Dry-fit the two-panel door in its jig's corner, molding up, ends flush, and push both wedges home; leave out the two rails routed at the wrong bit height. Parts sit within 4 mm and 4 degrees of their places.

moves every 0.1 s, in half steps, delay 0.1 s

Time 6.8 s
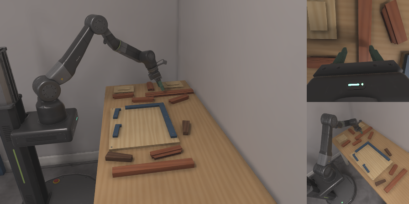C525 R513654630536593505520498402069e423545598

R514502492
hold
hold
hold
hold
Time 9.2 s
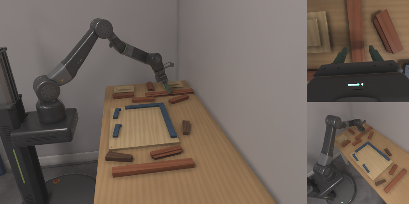C525 R522658626537593506517500401069e429550596

R506516500
R504508498500500500500
R500502498
hold
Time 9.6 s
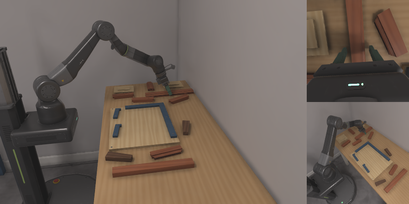C525 R523660626537593506517500401069e431552597

R498498498500500500461
hold
hold
R498500498
hold
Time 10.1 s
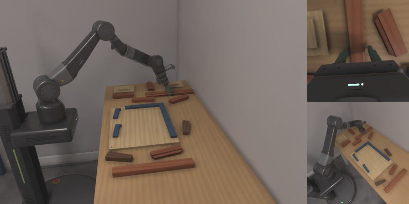C525 R523660626537593506517500401044e431552597

hold
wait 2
R498478498
R498452494500502500500
R496422470500514500500
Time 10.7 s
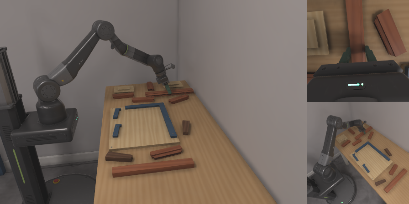C525 R523655626537593506516500401044e429550596

R490412440500530500500
R483436406500544500500
R479472382500554500500
R479492374500558500500
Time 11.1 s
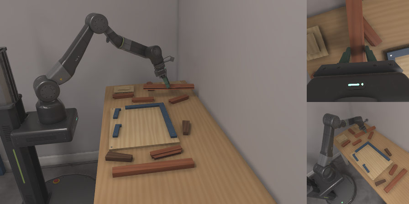C525 R520643607537593495485500401044e424540587

R477496378500560500500
R477498382498560500500
R477498384498560500500
R477498386500560500500
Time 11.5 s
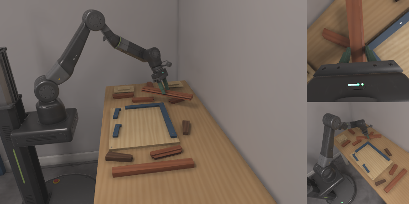C525 R515643582530593479443500418044e423536579

R475498388500558500500
R473498386498558500500
R475498384498558500500
R475498384500556500500
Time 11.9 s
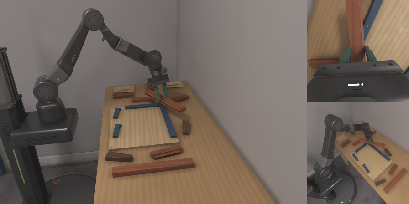C525 R509643554516593467411500455044e425534570

R475500390500552500500
R477504406498542500500
R484510428498530500500
R490518456500520500500
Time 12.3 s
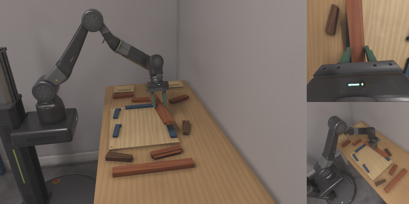C525 R505645535506593464402500483044e427535561

R494520482500512500500
R496512496
hold
hold
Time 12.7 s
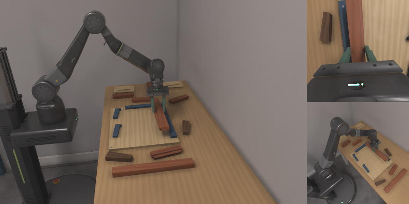C525 R504647534505593463401499486044e429536560

hold
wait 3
R500498502
hold
hold
